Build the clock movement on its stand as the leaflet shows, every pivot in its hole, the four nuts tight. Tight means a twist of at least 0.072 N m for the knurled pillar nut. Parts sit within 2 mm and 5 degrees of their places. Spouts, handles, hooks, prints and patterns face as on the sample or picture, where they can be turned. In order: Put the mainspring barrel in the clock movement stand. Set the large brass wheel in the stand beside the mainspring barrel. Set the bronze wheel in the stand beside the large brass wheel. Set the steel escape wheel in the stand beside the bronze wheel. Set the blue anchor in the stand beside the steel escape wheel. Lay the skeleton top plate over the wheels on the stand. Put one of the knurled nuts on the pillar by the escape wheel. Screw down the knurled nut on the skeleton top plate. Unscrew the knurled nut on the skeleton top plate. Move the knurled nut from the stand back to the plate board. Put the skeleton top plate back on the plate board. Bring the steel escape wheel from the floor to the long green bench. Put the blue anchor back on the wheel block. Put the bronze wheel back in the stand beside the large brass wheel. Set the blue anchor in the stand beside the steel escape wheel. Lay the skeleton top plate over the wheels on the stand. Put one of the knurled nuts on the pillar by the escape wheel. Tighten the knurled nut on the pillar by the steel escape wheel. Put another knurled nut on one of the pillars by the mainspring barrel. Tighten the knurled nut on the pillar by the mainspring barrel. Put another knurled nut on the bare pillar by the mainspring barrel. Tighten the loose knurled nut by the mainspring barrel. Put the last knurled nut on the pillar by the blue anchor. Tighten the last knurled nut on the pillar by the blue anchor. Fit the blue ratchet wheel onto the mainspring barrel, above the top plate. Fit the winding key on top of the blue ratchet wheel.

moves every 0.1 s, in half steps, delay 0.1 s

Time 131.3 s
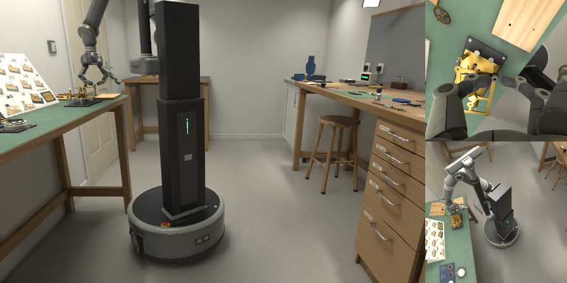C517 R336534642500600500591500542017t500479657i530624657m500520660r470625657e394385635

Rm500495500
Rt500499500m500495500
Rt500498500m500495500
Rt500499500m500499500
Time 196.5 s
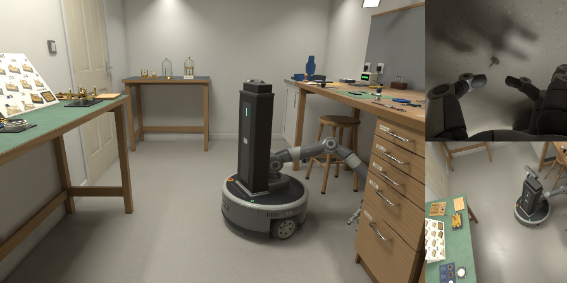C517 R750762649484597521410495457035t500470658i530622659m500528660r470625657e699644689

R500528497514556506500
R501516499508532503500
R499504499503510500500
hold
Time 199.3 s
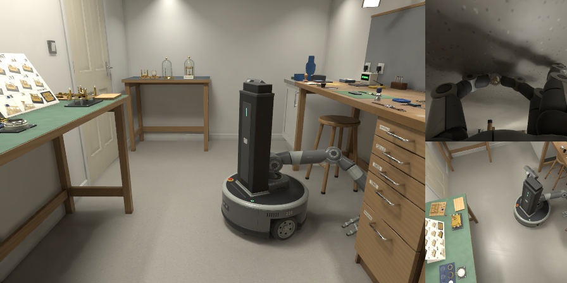C517 R751774649489594533401493487019t500476658i530614666m500518660r470615665e701653683

R500456500t500501499i500500499m500497499r500492505
R500444500i500502498r500496502
R500444500i500499500
R500454497i500497502r500502499
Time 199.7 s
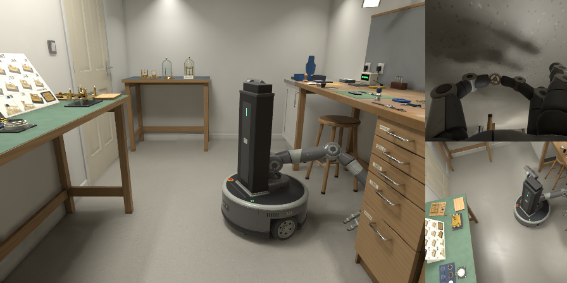C517 R751763649490594533401494487019t500475658i530613666m500518660r470608669e699645685

R500470500
hold
hold
hold
hold
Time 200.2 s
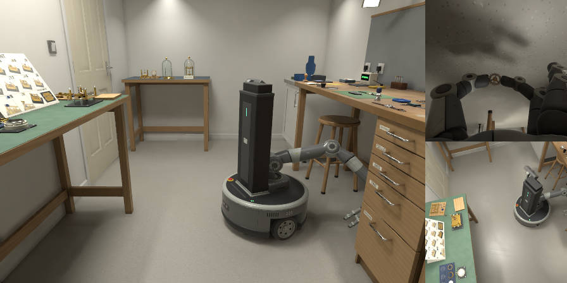C517 R751759649489594533401493487019t500475658i530610668m500518660r470610668e698643685

R500486500499498499500
R499468504
R491448517496496499500
R483440531492492497500
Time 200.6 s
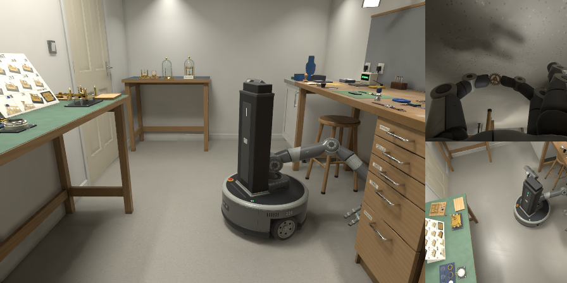C517 R750753650490594531401494485019t500475658i530610668m500518660r470610669e697637688

R474436545489490497500
R467440557489490497500
R462444564489488497500t500502499m500496498
R461448566486488497500t500503499i500498501r500499501
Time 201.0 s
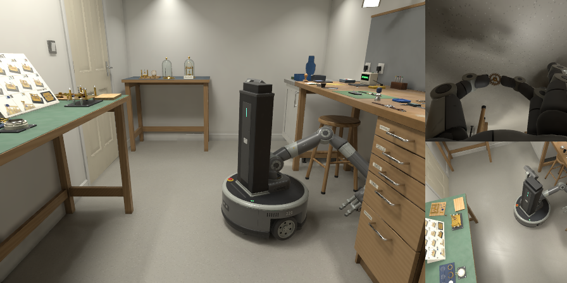C517 R743740662491597522403496478019t500475658i530610668m500518660r470610669e688620704

R461450569486488497500i500497502m500495498r500497502
R461450571486486497500i500495503r500496502
R459452570486486497500t500503499i500494503
R459452570486488497500i500495503m500495498r500496502
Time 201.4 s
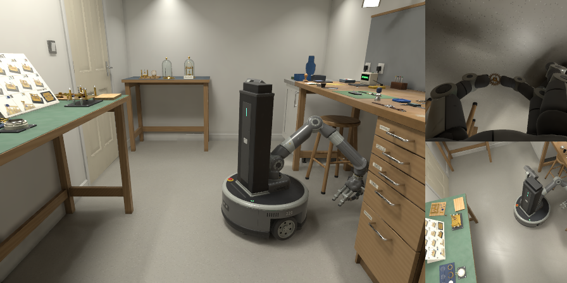C517 R734729677494599511405497469019t500476658i530605671m500518660r470606671e673606720

R461450569489488497500i500496502r500495503
R461452569489490497500
R464456563490492498500
R467460557492492500500
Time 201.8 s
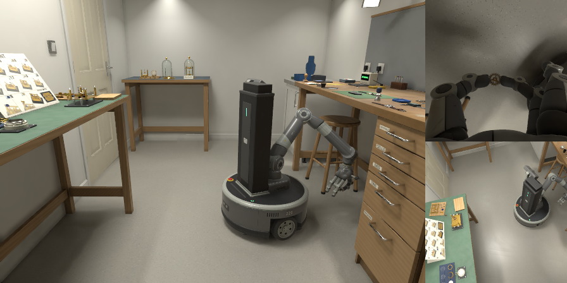C517 R725718691497600502408498462018t500476658i530601673m500518660r470601673e656595730

R474468542494494500500
R483480528497496500500
R494490514499498501500
R499498504i500501499m500497499r500501499
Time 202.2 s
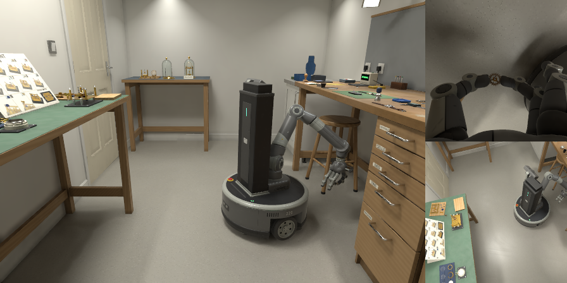C517 R721713698497600499409497459018t500476658i530601673m500518660r470601674e647591733

Rt500502500i500505498r500505497
Ri500507497r500507496
Ri500506497r500506496
Ri500504497r500504497 B497500500
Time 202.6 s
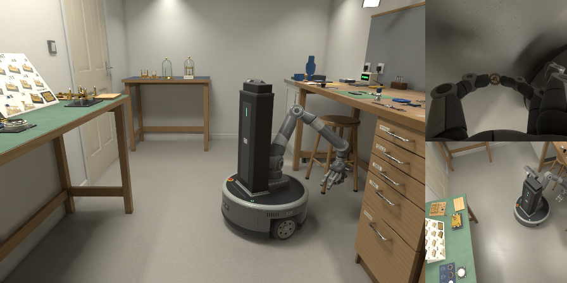C517 R721714698497600499409496459019t500475658i530607670m500518660r470607670e647591733

B490500500
B481500499
Rr500502499 B474500499
B467500500
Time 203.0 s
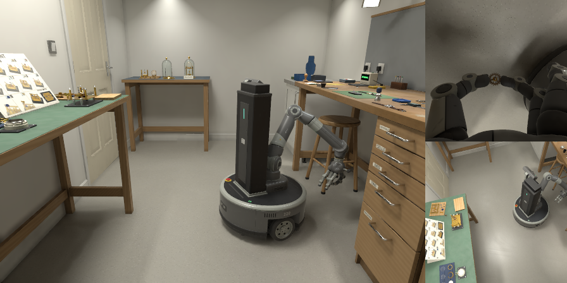C517 R714714695497600499409496459019t500475658i530610668m500518660r470609668e641591730

B460500500
B454500499
B449500499
B444500499
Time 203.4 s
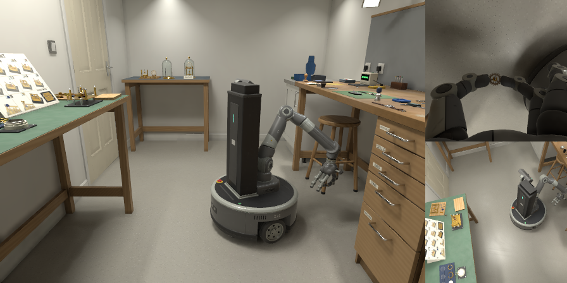C517 R696714688497600499409496459019t500475658i530610668m500518660r470610668e622591723

B439500499
B436500499
B433500499
B431500499
